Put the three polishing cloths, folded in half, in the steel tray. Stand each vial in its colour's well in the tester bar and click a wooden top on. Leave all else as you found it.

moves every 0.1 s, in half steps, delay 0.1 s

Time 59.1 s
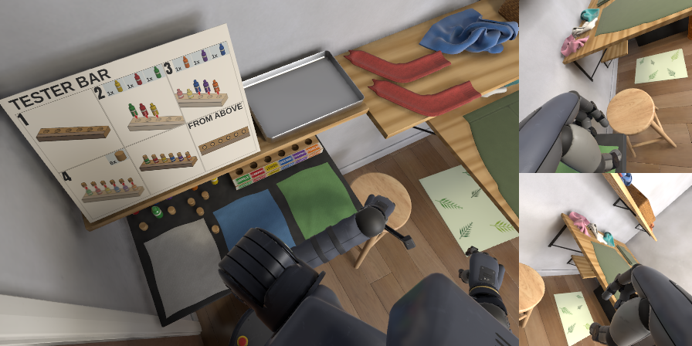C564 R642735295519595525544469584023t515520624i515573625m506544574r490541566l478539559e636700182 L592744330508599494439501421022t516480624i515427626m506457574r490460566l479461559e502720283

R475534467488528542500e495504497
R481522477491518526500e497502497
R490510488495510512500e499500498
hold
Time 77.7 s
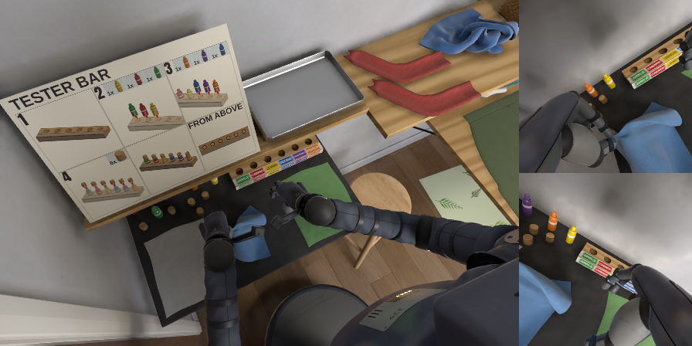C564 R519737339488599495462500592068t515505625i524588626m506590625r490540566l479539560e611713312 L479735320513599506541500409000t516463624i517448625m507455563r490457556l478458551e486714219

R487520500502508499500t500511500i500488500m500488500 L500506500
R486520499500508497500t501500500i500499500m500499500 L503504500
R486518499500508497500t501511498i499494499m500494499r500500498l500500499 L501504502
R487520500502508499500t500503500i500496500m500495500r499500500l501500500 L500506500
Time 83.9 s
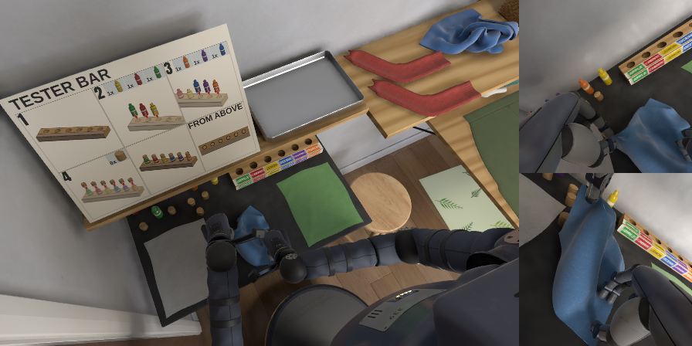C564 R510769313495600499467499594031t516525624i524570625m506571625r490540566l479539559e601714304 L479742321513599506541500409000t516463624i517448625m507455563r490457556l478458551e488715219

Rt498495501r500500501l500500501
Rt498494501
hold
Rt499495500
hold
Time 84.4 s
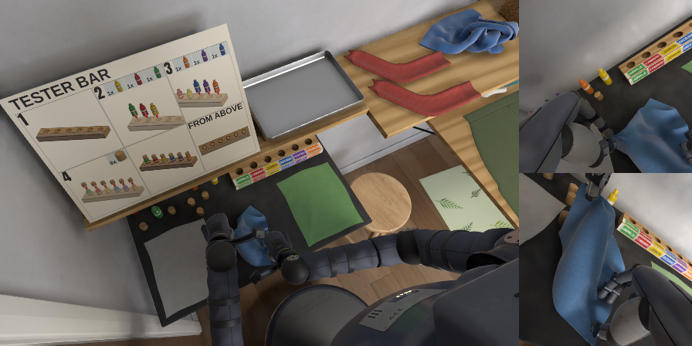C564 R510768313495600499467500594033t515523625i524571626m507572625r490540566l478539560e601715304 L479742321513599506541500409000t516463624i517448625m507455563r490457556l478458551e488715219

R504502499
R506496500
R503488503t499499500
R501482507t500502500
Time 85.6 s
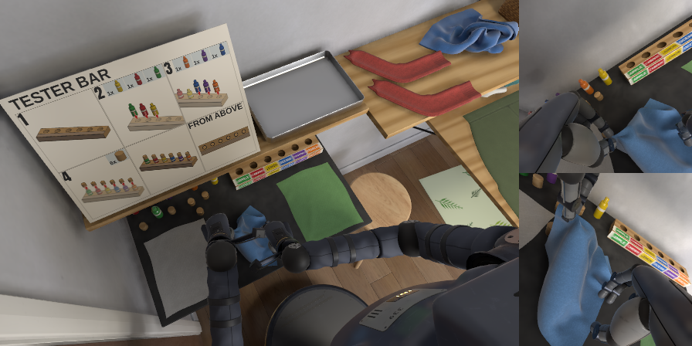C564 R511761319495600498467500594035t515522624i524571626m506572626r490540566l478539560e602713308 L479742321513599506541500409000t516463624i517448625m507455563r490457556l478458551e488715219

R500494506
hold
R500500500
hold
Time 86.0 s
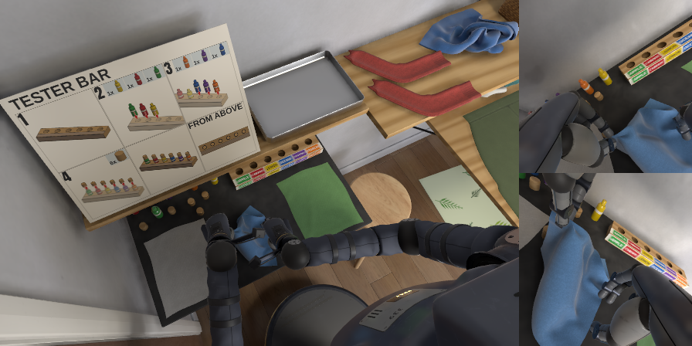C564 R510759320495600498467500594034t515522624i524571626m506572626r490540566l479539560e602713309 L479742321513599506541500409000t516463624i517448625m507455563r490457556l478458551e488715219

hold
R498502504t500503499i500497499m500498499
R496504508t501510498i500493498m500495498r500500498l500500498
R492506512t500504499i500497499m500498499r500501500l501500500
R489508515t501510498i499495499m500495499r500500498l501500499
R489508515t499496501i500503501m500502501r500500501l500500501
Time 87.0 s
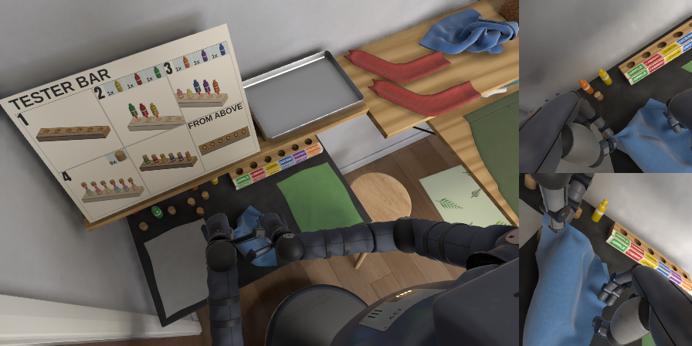C564 R507762325496600498467500594023t515529624i523567625m506568624r490540565l479539559e599712310 L479742321513599506541500409000t516463624i517448625m507455563r490457556l478458551e488715219

R492512512t500498500i500501500
R493514511
R495516507
R498518501
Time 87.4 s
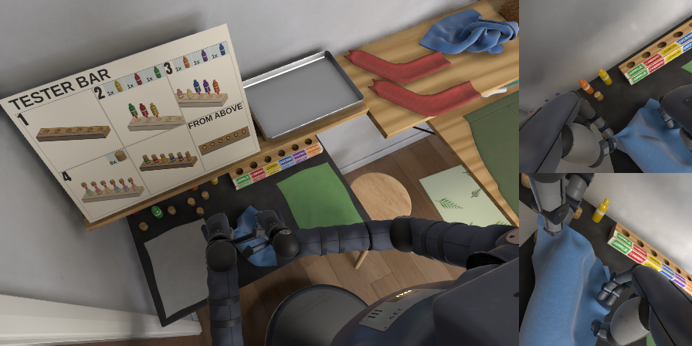C564 R505765328496600498467500594029t515525624i524569625m506569625r490540566l479539560e597711311 L479742321513599506541500409000t516463624i517448625m507455563r490457556l478458551e488715219

R500516500
R500512500
R500508500
R500506500
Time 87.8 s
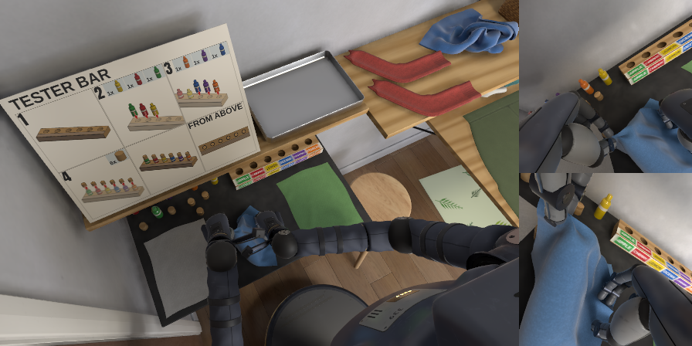C564 R505768329495600498467500594029t515525624i524569625m506569625r490540566l479539560e596711310 L479742321513599506541500409000t516463624i517448625m507455563r490457556l478458551e488715219

hold
Rm500501501
hold
Rt501503500i500498500m500499501
Rt500505500i500495500m500496501
hold
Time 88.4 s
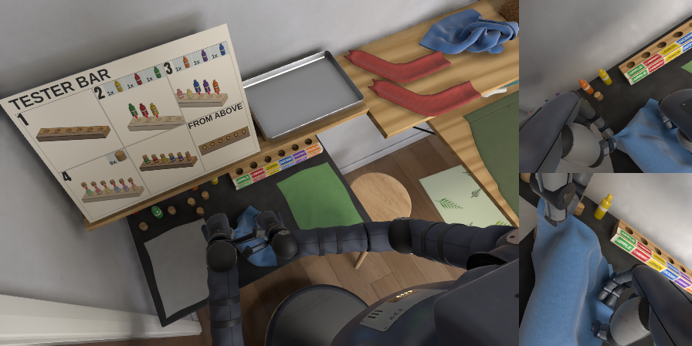C564 R505768329495600499467500594028t515525624i524568625m506568625r490540566l479539560e596711310 L479742321513599506541500409000t516463624i517448625m507455563r490457556l478458551e488715219

Rt500505500i500495500m500495500
Rt500504500i500495500m501500500
Rt500504500i500495500m500501500
Rt500505500i500495500
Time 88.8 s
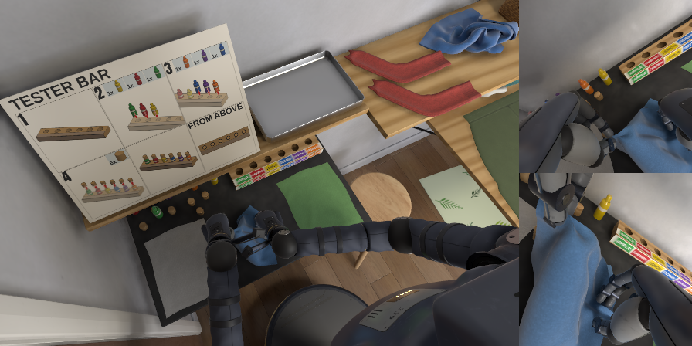C564 R505768329495600499467499594019t515530625i524561625m506566625r490540566l479539560e596711310 L479742321513599506541500409000t516463624i517448625m507455563r490457556l478458551e488715219

Rt500505500i500495500
Rt500506500i500494500
Rt500507499i500494500
Ri500494500
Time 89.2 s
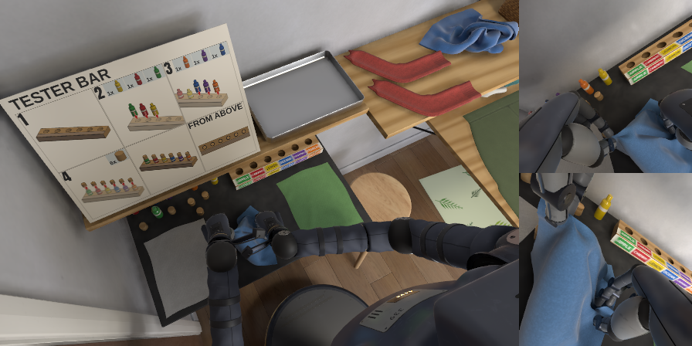C564 R505768329495600499467500594013t514533625i524555626m506568625r490540566l479539560e596711310 L479742321513599506541500409000t516463624i517448625m507455563r490457556l478458551e488715219

Rt501503499i499493499
Rt501507498i499496498m500498499
Rt503521493i497490496m500491497r500500498l500500498
Rt505535484i495485492m500485494r500500497
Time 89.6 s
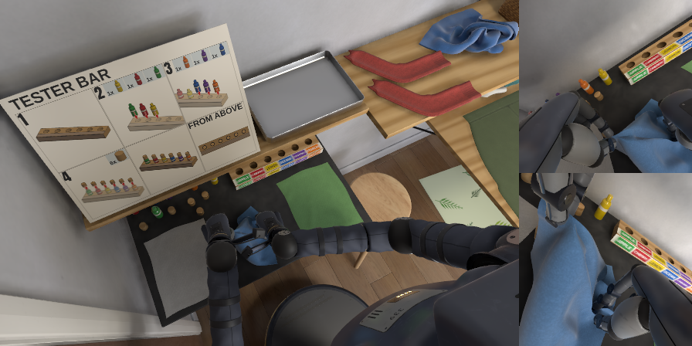C564 R505768329495600498467500594009t514534625i524550626m506567625r490540566l479539560e596711310 L479742321513599506541500409000t516463624i517448625m507455563r490457556l478458551e488715219

Rt506539479i495483491m499484493r500500497l501500497
Ri493482491m499488495r500500497
Rt508531483r500500497l501501497
Rm500487494r500500497
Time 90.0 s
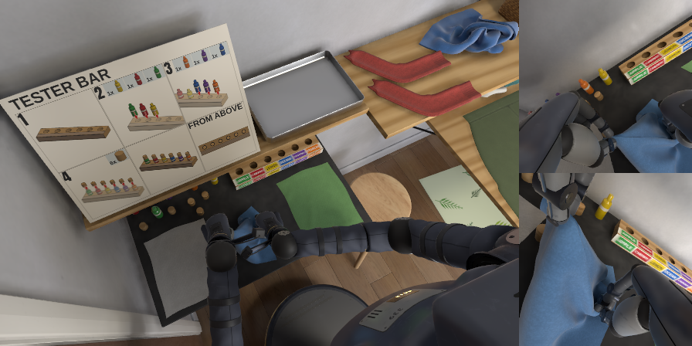C564 R505769329495600498467500594000t511546621i523546624m505560623r490540562l479539556e596711310 L479742321513599506541500409000t516463624i517448625m507455563r490457556l478458551e488715219

Rt509530483m500486493r500500497l500500498
Rm500485493r500501497l500500498
Rl500500498
Rr500501498l500501498
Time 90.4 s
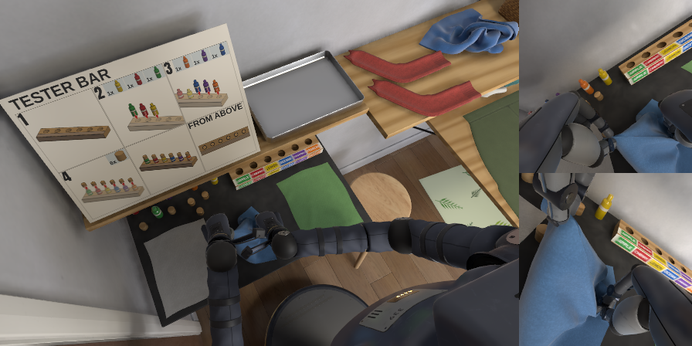C564 R505769329495600498467500594000t511547621i524546624m506561624r490541558l479540553e596711310 L479742321513599506541500409000t516463624i517448625m507455563r490457556l478458551e488715219

hold
Rr499501499l500501499
Rl500501499
Rr500501499
Rr500501499
Rr500501499
hold
R504502502
R504496502e505498509
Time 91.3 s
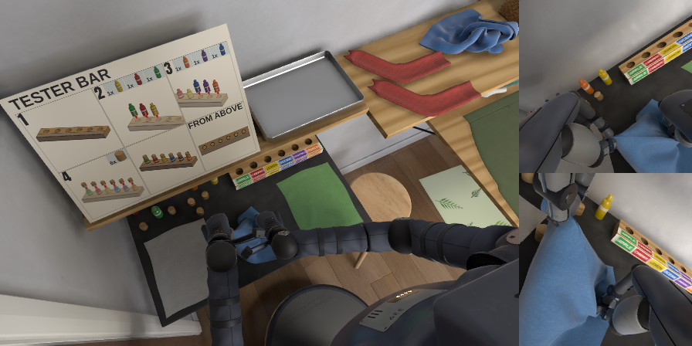C564 R505769329495600499467500594000t511547621i524546624m506561624r490543556l478542551e596711310 L479742321513599506541500409000t516463624i517448625m507455563r490457556l478458551e488715219

R505490503e505496512
R505484503
R507482505498498501500
R508482506
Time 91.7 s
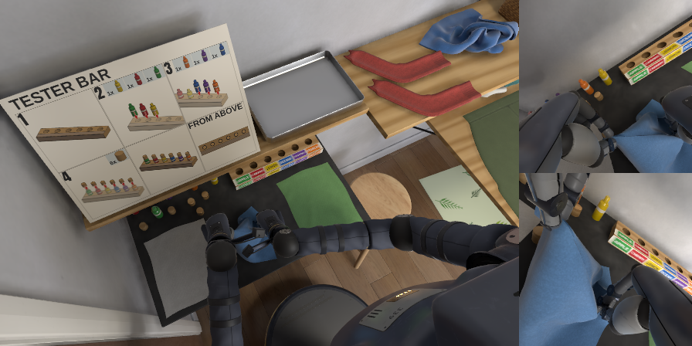C564 R506766329495600498467500594000t511548621i524546624m506561624r490543556l478542551e597711311 L479742321513599506541500409000t516463624i517448625m507455563r490457556l478458551e488715219

R511484509500496503500
R512486508500496503500
R512488508500496503500
R511488507498496504500
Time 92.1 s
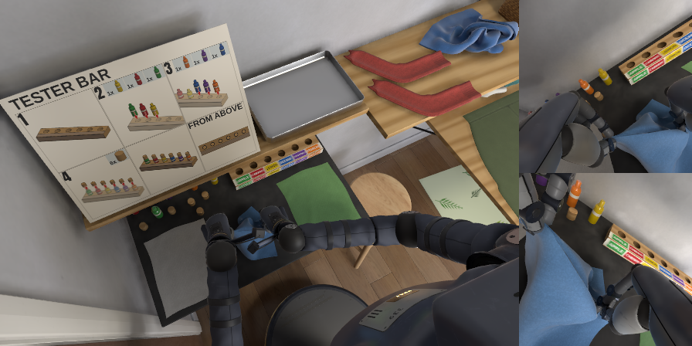C564 R508762331493600498464500593000t511548621i524546624m506561624r490543556l478542551e602711314 L479742321513599506541500409000t516463624i517448625m507455563r490457556l478458551e488715219

R509490505
R505492503500498500500
R503496503500498500500
hold
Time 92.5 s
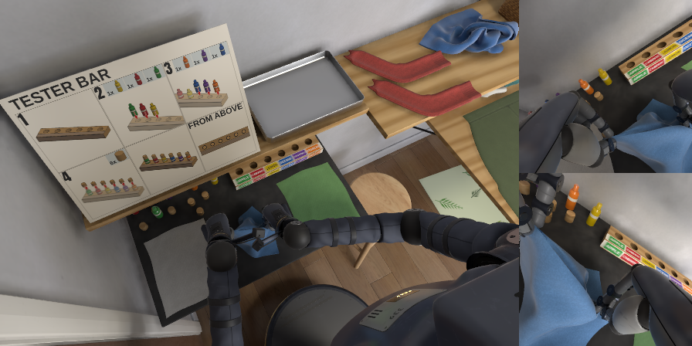C564 R510761332492600497462500593000t511548621i524546624m506561624r490543556l478542551e604711315 L479742321513599506541500409000t516463624i517448625m507455563r490457556l478458551e488715219

hold
R504496502
R508490504498498501500 L500498500
R509484505 L500496500
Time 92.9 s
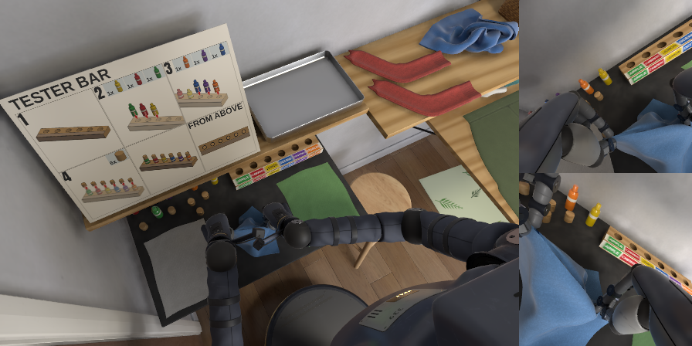C564 R511760333492600496462500592000t511548621i524546624m506561624r490543556l478542551e606710316 L479742321513599506541500409000t516463624i517448625m507455563r490457556l478458551e488715219

R511478507500498503500 L503496500
R513478510 L503496500
R513478510500498503500 L501496502
R513478510498498504500 L500496500
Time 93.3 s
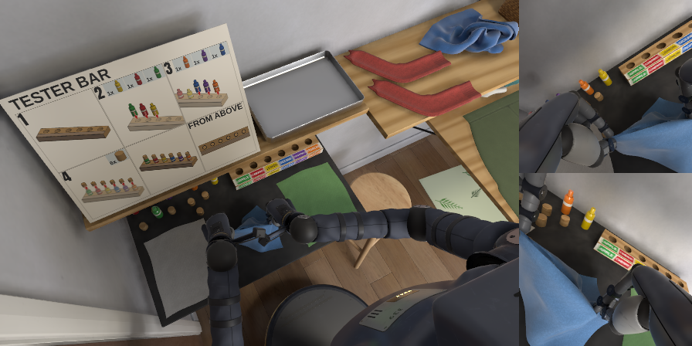C564 R513755334490599496461500592000t511548621i524546624m506561624r490543556l478542551e608710317 L480741321513599506541500409000t516463624i517448625m507455563r490457556l478458551e488715219

R515480508 L500496500
R514480507498498501500 L500496500
R513478510498498501500e517490517 L500496500
R512476508 L500494500
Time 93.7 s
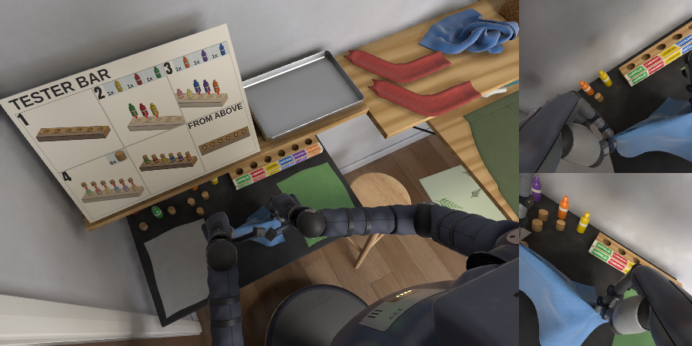C564 R516750336488599495459500591000t511548621i524546624m506561624r490543556l478542551e613708321 L480740321513599506541500409000t516463624i517448625m507455563r490457556l478458551e488715219

R511478507498498501500i493484491 L500492500
R508478506 L502490499
R508476506 L500488500
R507476505 L500486500500498500500
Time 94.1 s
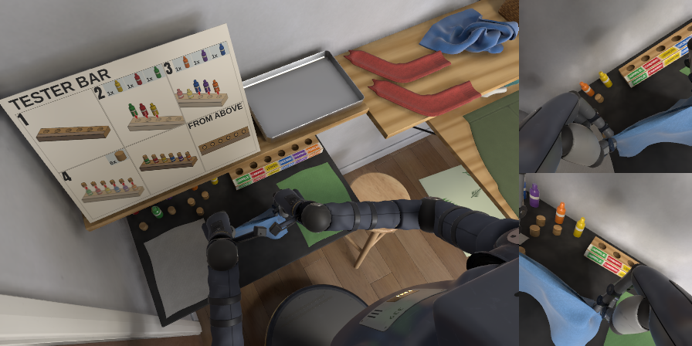C564 R518744337487599494459500591000t512548621i524547624m506561624r490543556l478542551e615707323 L480738321513599506541500409000t516463624i517448625m507455563r490457556l478458551e488715220

R505474506 L500486500
R506474508 L500486500
R505474506500498500500 L500486500
R507474505 L500486500
